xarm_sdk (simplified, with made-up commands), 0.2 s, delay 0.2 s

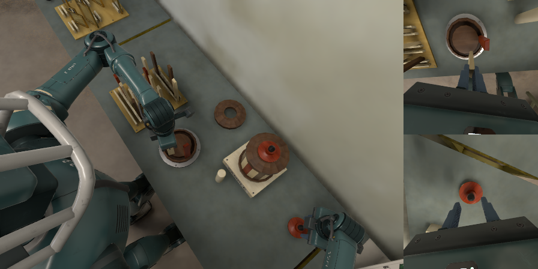R 548 -392 74, 0 0 -100, -84 -54 0, 47. L 325 98 175, -1 1 -100, -31 -95 -1, 9. Base. Camera 256 -169 871, 24 30 -93, 81 -58 2
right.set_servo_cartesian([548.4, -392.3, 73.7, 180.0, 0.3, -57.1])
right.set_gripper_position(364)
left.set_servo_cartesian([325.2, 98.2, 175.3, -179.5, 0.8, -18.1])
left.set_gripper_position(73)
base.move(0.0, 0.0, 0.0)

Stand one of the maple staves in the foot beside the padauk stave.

right.set_servo_cartesian([548.3, -392.1, 73.7, 180.0, 0.3, -57.1])
left.set_servo_cartesian([341.2, 66.4, 169.5, -179.8, 0.4, -22.2])
left.set_gripper_position(3)
